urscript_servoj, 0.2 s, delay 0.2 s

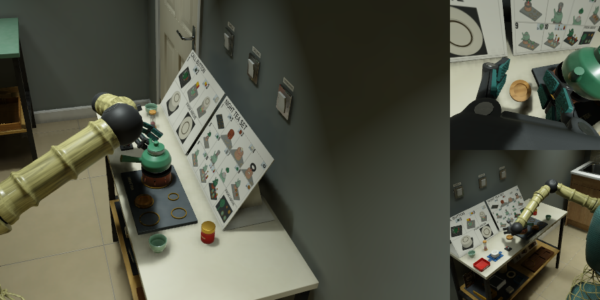R joints 111 0 64 89 70 100 130, 813 113 88, 58 -57 -58, -70 -71 -1, 67. Torso joints 490. Base. Camera 125 -1215 1099, 51 65 -57, 82 -57 7
servoj([1.9289, -0.0076, 1.1129, 1.5451, 1.2178, 1.7473, 2.2656])
rq_move(103)
set_torso([0.490])
set_base([0.000, 0.000, 0.0000])

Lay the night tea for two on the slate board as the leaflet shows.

servoj([1.9075, -0.0006, 1.0924, 1.5400, 1.2031, 1.7392, 2.2840])
set_base([0.000, 0.000, -0.0001])
